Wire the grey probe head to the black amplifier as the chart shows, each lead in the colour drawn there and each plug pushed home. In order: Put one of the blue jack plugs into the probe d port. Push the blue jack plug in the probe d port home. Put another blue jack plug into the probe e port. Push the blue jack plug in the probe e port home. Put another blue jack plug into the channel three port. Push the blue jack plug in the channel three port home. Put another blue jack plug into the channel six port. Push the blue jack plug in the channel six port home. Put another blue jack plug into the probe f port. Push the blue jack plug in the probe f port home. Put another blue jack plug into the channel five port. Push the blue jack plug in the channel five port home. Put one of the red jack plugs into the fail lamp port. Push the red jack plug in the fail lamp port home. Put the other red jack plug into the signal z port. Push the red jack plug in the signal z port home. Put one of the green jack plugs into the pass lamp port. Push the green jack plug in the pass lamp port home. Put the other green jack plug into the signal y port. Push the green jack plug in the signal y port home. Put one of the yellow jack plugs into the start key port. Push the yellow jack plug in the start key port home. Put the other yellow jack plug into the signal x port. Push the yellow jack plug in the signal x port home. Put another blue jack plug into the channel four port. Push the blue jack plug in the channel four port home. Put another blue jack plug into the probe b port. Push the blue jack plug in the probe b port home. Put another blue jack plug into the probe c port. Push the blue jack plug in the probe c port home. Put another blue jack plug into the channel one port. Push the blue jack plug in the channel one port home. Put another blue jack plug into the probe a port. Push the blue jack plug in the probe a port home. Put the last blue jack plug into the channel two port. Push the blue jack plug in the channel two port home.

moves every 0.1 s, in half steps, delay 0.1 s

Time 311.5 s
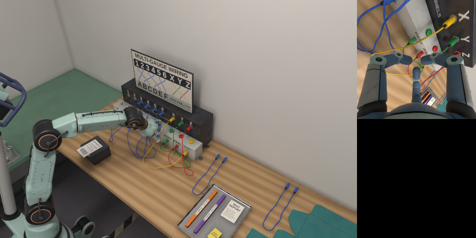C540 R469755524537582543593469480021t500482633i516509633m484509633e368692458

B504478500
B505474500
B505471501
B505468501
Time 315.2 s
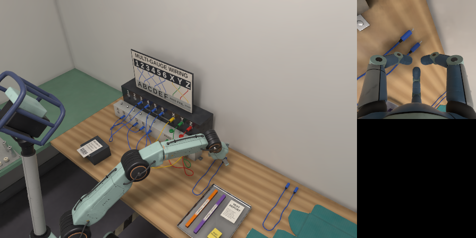C540 R551778506531587539595475479021t500482633i516509633m484509633e452722445

R504510509500492500500
R510520516500484500500
R513532524500478500500
R514536526500476500500
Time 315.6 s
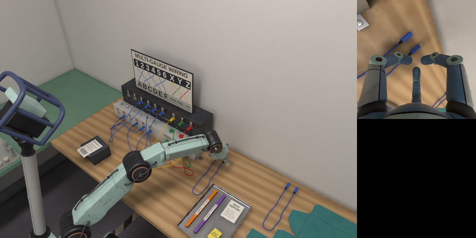C540 R552781508528587541596475487021t500482633i516509633m484509633e456728447

R511534522500480500500
R510534516500484500500
R506530509
R503526504
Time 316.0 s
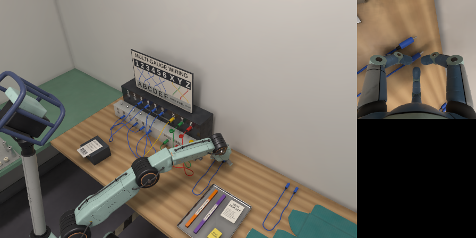C540 R554789513522587544597475500021t500482633i516509633m484509633e461738448

R498520500
R500516500t500505500i496497500m504497500
R500510500500498500500
R500506500t500505500i496497500m504497500
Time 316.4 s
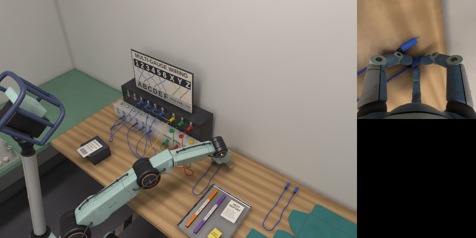C540 R554793513522587545597475501017t500484633i514508633m486508633e461738448

R500504500t500500499i499500499m501500499
Rt500502498i496498497m504498497
R502506500t500503497i495497496m505497496
R500506500t500504498i494497497m506496496
